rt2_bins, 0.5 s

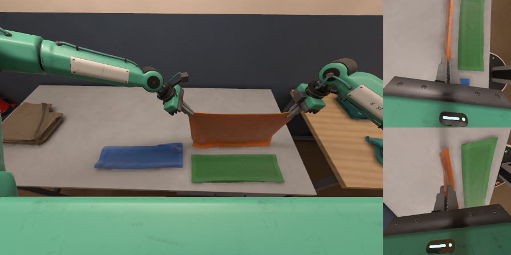R 531 -424 1068, 1 14 -99, -100 0 -1, 3. L 532 6 1082, 1 -61 -79, -100 7 -7, 3. Base. Head 0 54. Camera 128 -2 1538, 58 0 -81, 0 -100 0

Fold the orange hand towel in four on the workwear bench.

0 157 128 106 128 120 129 255 158 127 106 128 121 128 255 128 128 128 128 128
